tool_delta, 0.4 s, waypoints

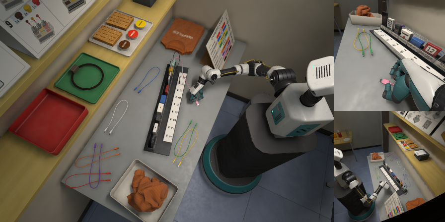R 242 1327 753, 18 89 -42, -91 0 -40, 15, tips 17 26 106, 17 68 108, 6 44 75, -10 40 66, -22 39 59. Base. Camera 1352, 2 89 45, 100 -2 0

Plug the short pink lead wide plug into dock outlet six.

R492502527500500501501t500500500i499500499m500500500r500500500l500500500 B500500500
